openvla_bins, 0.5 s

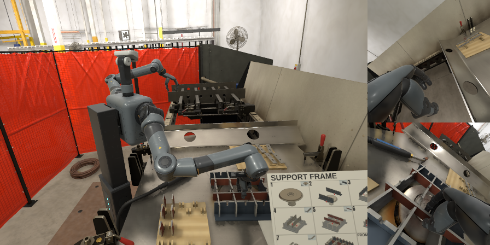R 270 329 942, 1 97 25, 0 -25 97, 12, tips 16 32 123, 25 61 124, 6 61 124, -13 42 62. L -92 -261 1604, 6 94 33, -96 14 -24, 45, tips 17 -16 123, 26 -78 125, 6 -77 125, -15 -78 121. Base. Camera 714, -5 -94 -34

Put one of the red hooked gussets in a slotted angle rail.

126 88 113 128 128 128 33 128 128 128 128 128 128 128 128 128 128 127 130 128 128 128 128 128 128 119 128 128 128 128 128 128 128 128 128 128 128 128 128 128 128
